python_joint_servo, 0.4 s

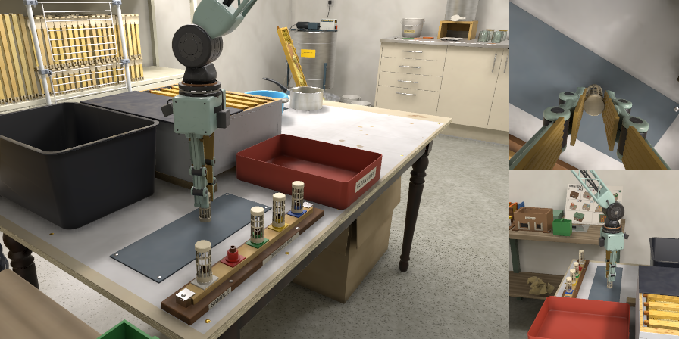R joints -24 56 85 0 39 0, 850 372 831, 1 1 -100, 41 -91 0, 25. Torso joints 148. Camera 219 1003 1250, 56 -74 -37, -79 -61 0
arm.servo_j([-0.425, 0.976, 1.476, 0.005, 0.682, 0.000])
arm.gripper.move(0.025)
torso.move(0.148)

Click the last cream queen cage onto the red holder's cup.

arm.servo_j([-0.488, 0.896, 1.568, -0.009, 0.671, 0.075])
arm.gripper.move(0.017)
